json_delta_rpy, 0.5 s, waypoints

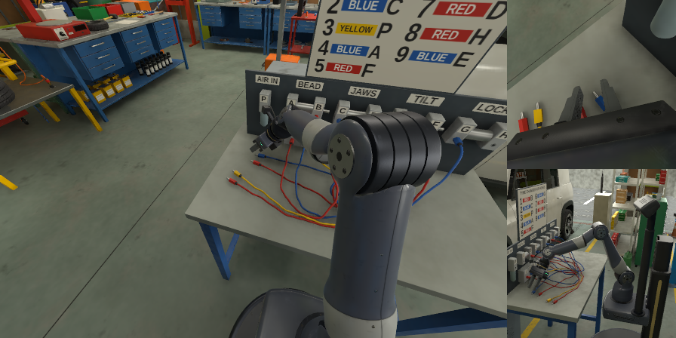R 571 336 53, 25 56 -79, 92 -40 1, 32. Base. Camera 18 178 531, 66 20 -73, 29 -96 0

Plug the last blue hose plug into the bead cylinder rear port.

{"arm": {"position": {"x": 5.8, "y": -2.9, "z": -4.1}, "rotation": {"roll": -2.6, "pitch": 1.3, "yaw": 31.4}}}
